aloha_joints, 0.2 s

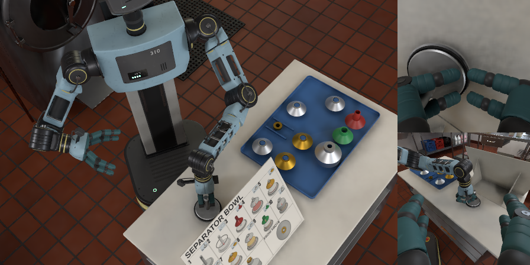R joints 10 37 22 128 -77 88 -123, 411 -198 302, 32 87 -37, 94 -34 2, 112, tips 19 -66 131, 19 66 131, -19 66 131, -19 -66 131. L joints 51 14 -58 79 45 -94 36, 528 53 14, 11 -3 -99, -96 24 -11, 7, tips 19 12 109, 19 -12 109, -19 -11 109, -19 12 109. Torso joints 635. Base. Camera 1326 -88 1627, -55 10 -83, 31 94 -9
[0.893, 0.245, -1.012, 1.372, 0.779, -1.636, 0.621, 0.07, 0.019, 0.012, 0.109, 0.019, -0.012, 0.109, -0.019, -0.011, 0.109, -0.019, 0.012, 0.109, 0.174, 0.651, 0.380, 2.226, -1.348, 1.543, -2.153, 1.00, 0.019, -0.066, 0.131, 0.019, 0.066, 0.131, -0.019, 0.066, 0.131, -0.019, -0.066, 0.131, 0.635, 0.000, 0.000, 0.000]

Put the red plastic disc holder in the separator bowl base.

[0.868, 0.311, -1.005, 1.536, 0.736, -1.624, 0.682, 0.06, 0.019, 0.012, 0.109, 0.019, -0.012, 0.109, -0.019, -0.012, 0.109, -0.019, 0.012, 0.109, 0.174, 0.651, 0.380, 2.227, -1.348, 1.543, -2.152, 1.00, 0.019, -0.066, 0.131, 0.019, 0.066, 0.131, -0.019, 0.066, 0.131, -0.019, -0.066, 0.131, 0.635, 0.000, 0.000, 0.000]
